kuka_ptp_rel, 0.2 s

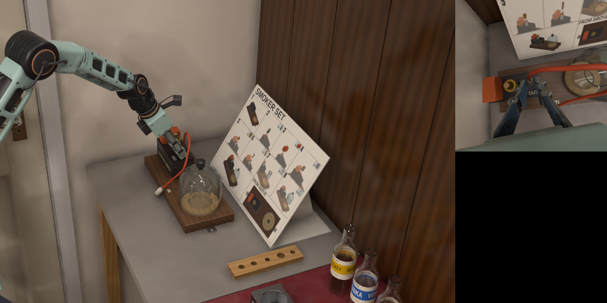R joints -21 38 5 92 -28 25 41, 653 245 123, 48 6 -87, 12 -99 -1, 21. Torso joints 324. Base. Camera 107 -1345 1261, 33 76 -56, 92 -38 3

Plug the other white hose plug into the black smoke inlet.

PTP_REL {A1 0.05, A2 -2.06, A3 0.27, A4 1.45, A5 0.31, A6 0.59, A7 -0.16}
GRIP(28.5)
